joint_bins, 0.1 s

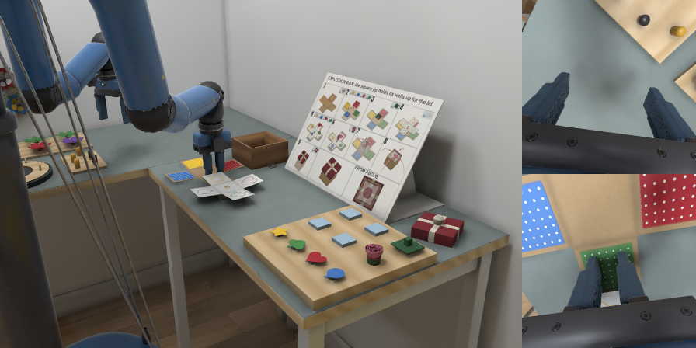R joints -30 9 79 0 -89 135, 438 -13 16, 0 0 -100, 97 -26 0, 24. L joints 29 -4 115 0 -111 -15, 361 373 128, 0 0 -100, -25 97 0, 94. Torso joints 752. Base. Camera -368 -1041 533, 64 67 -37, 71 -70 -3

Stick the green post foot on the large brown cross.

128 128 129 128 127 128 64 128 128 128 128 128 128 255 128 128 128 128
